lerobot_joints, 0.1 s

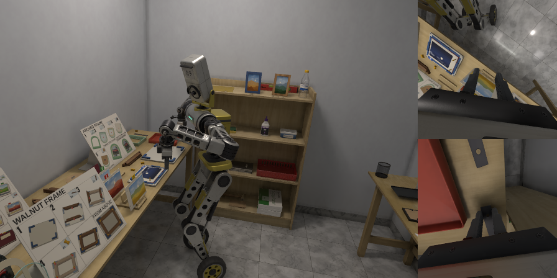R joints 58 131 -114 95 -66 43 -25, 2 -627 27, 0 0 -100, -45 -89 0, 21. L joints 78 86 -60 110 111 -102 17, 338 368 238, -5 -26 -96, 19 94 -27, 36. Torso joints 399. Base. Camera 611 1634 846, -34 -88 -34, -94 34 6
{"right_j1.pos": 58.2, "right_j2.pos": 131.1, "right_j3.pos": -113.8, "right_j4.pos": 95.2, "right_j5.pos": -65.6, "right_j6.pos": 42.9, "right_j7.pos": -24.7, "right_grip.pos": 19, "left_j1.pos": 77.7, "left_j2.pos": 86.0, "left_j3.pos": -60.4, "left_j4.pos": 109.9, "left_j5.pos": 110.6, "left_j6.pos": -102.4, "left_j7.pos": 16.8, "left_grip.pos": 33, "t1.pos": 399.4, "forward.pos": 0.0, "left.pos": 0.0, "turn_left.pos": 0.0}

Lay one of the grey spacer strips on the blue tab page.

{"right_j1.pos": 54.7, "right_j2.pos": 136.5, "right_j3.pos": -106.5, "right_j4.pos": 101.4, "right_j5.pos": -66.6, "right_j6.pos": 47.1, "right_j7.pos": -21.2, "right_grip.pos": 0, "left_j1.pos": 77.7, "left_j2.pos": 86.0, "left_j3.pos": -60.4, "left_j4.pos": 109.8, "left_j5.pos": 110.6, "left_j6.pos": -102.4, "left_j7.pos": 16.8, "left_grip.pos": 33, "t1.pos": 399.6, "forward.pos": 0.0, "left.pos": 0.0, "turn_left.pos": 0.0}
